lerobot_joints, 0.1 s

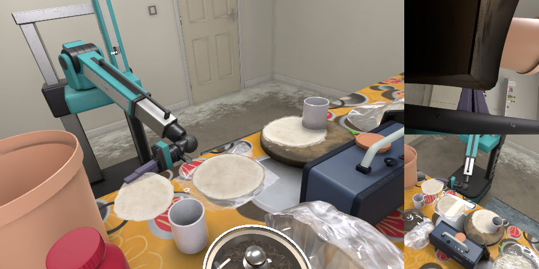R joints -26 62 143 -85 -98 29, 651 -5 751, 28 -96 -2, 0 -2 100, 2. Torso joints 552. Camera 1330 -21 1246, -79 35 -50, 47 87 -12
{"j1.pos": -25.7, "j2.pos": 61.5, "j3.pos": 142.7, "j4.pos": -84.8, "j5.pos": -97.6, "j6.pos": 29.1, "grip.pos": 2, "t1.pos": 551.5}

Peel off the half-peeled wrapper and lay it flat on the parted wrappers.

{"j1.pos": -25.7, "j2.pos": 61.5, "j3.pos": 142.7, "j4.pos": -84.8, "j5.pos": -97.6, "j6.pos": 29.1, "grip.pos": 5, "t1.pos": 551.5}
